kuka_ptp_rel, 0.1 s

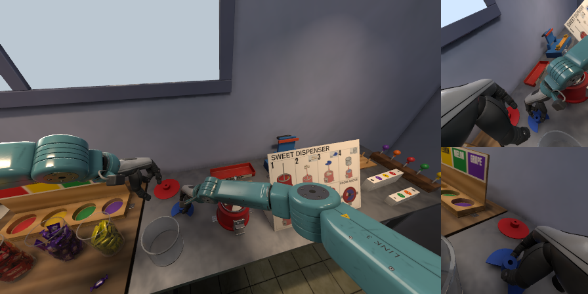R joints 75 -3 -101 59 58 -29 60, 524 159 34, -18 37 -91, 90 44 0, 12, tips 16 26 124, 16 63 125, 6 44 70. L joints 123 66 -119 130 67 -49 67, 450 201 242, -4 -21 -98, -98 20 0, 27, tips 15 -17 124, 15 -76 126, 7 -44 74. Torso joints 307. Base. Camera 157 0 599, 82 0 -58, 0 -100 0

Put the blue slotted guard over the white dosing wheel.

R: PTP_REL {A1 1.08, A2 1.54, A3 1.69, A4 4.50, A5 -4.36, A6 -4.36, A7 6.41}
R: GRIP(0.0)
R: SET_middle({middle_x 0.0, middle_y 0.1, middle_z -1.3})
